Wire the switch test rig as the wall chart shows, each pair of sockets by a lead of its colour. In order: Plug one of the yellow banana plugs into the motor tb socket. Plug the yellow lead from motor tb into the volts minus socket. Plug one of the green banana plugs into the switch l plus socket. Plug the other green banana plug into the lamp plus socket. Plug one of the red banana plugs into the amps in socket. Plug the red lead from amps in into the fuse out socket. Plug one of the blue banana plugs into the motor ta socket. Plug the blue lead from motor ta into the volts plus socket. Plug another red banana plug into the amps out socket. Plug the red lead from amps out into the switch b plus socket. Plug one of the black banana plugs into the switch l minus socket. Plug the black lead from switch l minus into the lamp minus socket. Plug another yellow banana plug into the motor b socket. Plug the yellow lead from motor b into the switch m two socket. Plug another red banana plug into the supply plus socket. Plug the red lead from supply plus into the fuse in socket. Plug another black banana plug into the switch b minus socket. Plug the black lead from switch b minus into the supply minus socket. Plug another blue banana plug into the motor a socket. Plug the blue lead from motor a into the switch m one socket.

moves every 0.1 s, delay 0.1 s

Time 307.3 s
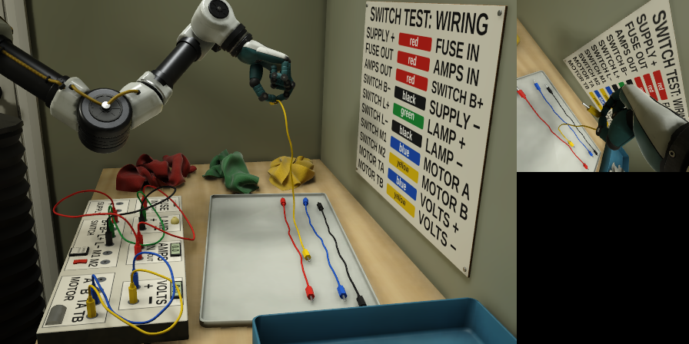C519 R509561525522592468595488529000t517538607i519552608m506545562r490543556l478542551e426561490

B476514432
B474515427
B473516425
B473516425
B474515427
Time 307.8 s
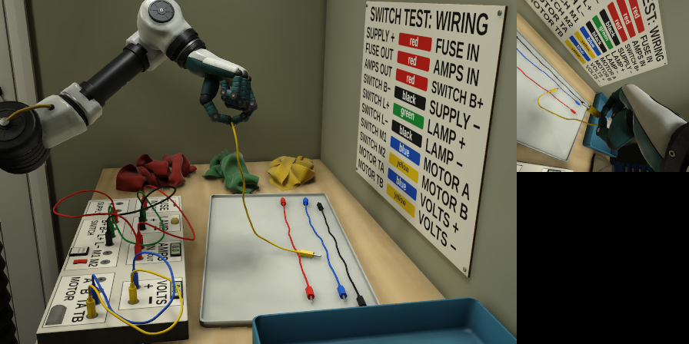C519 R486561471513592463599488503000t517538607i519552608m506545562r490543556l478542551e399562461

B476514433
B479512440
B482510451
B486508462
B491505475
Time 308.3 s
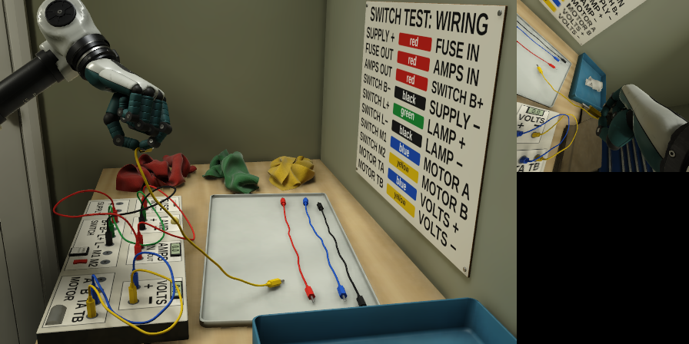C519 R455560430504592462597488481000t517538607i519552608m506545562r490543556l478542551e367562439

B496502488
hold
hold
hold
hold
